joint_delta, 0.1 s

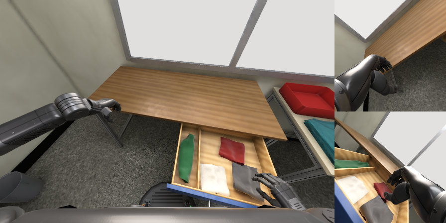R joints 33 105 -127 126 77 66 -27, 144 -378 895, 52 12 -85, 82 21 53, 28, tips 15 25 124, 21 68 125, 4 68 126, -12 69 121, -27 71 109. L joints 50 71 -56 124 50 -61 44, 438 271 994, 8 -2 -100, -97 21 -9, 56, tips 15 -11 125, 21 -82 125, 4 -83 126, -13 -83 121, -27 -85 109. Torso joints 357. Base. Head 0 49. Camera 69 0 1446, 66 0 -75, 0 -100 0

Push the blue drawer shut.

R410381454518551698372501t500500500i500500499l500500500 L500500500500500500500500t500500500i500500500m500500500r500500500l500500500 B500500500
